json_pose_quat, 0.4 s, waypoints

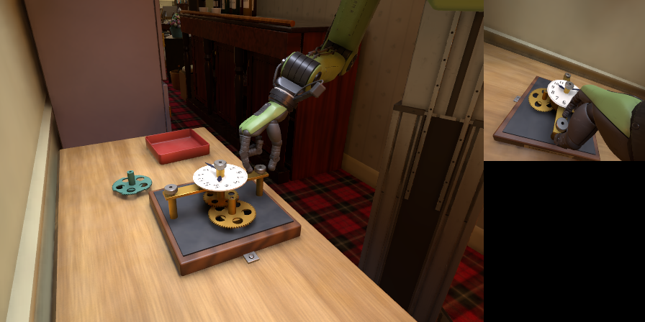R 351 -259 106, 12 18 -98, 84 -55 0, 21, tips 14 22 124, 16 72 126, 6 44 69, -10 41 62. Base. Camera 848 127 430, -67 -59 -44, -67 75 1
{"arm": {"position": [0.351, -0.259, 0.106], "rotation": [0.053, -0.875, -0.473, -0.095], "gripper": 0.021, "thumb": [0.014, 0.022, 0.124], "index": [0.016, 0.072, 0.126], "middle": [0.006, 0.044, 0.069], "ring": [-0.010, 0.041, 0.062]}, "base": [0.000, 0.000, 0.000]}

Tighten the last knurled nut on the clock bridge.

{"arm": {"position": [0.352, -0.257, 0.106], "rotation": [-0.017, -0.787, -0.617, 0.020], "thumb": [0.015, 0.021, 0.124], "index": [0.016, 0.071, 0.126], "middle": [0.006, 0.044, 0.073], "ring": [-0.010, 0.041, 0.066]}}
